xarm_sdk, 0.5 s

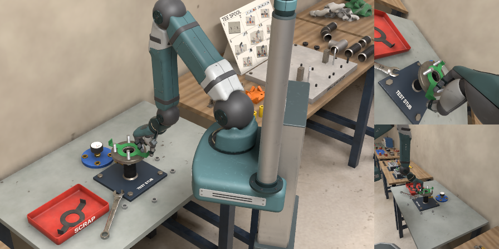R 394 -207 150, -5 -14 -99, 93 -37 0, 14, tips 15 25 124, 15 65 126, 6 43 68. Base. Camera -112 1333 1333, 19 -81 -55, -97 -23 0
arm.set_servo_cartesian([394.2, -207.0, 150.4, -180.0, 8.6, 68.5])
arm.set_gripper_position(125)
arm.move_thumb(15.0, 25.1, 124.1)
arm.move_index(15.1, 65.3, 125.9)
arm.move_middle(6.3, 43.2, 68.2)
base.move(0.0, 0.0, 0.0)

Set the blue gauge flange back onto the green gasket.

arm.set_servo_cartesian([394.4, -207.1, 169.2, -180.0, 8.4, 68.7])
arm.set_gripper_position(81)
arm.move_thumb(15.0, 29.6, 124.3)
arm.move_index(15.4, 64.0, 125.7)
arm.move_middle(6.3, 43.2, 71.7)
